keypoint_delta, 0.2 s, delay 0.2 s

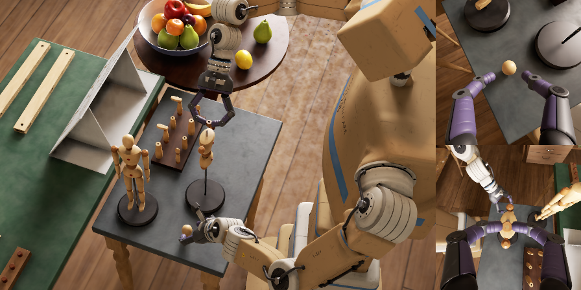R 14 1363 1004, -17 72 -67, -97 2 26, 12, tips 0 -16 130, 0 12 131. L -23 1663 850, -40 82 42, 73 0 69, 44, tips 0 30 146, 0 -30 147. Base. Camera 2464, 2 82 57, 100 -3 0

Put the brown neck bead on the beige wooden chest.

R493492472486522531509521526t500504498i500494497 L500500500497501497503501503t500500500i500500500 B500500500
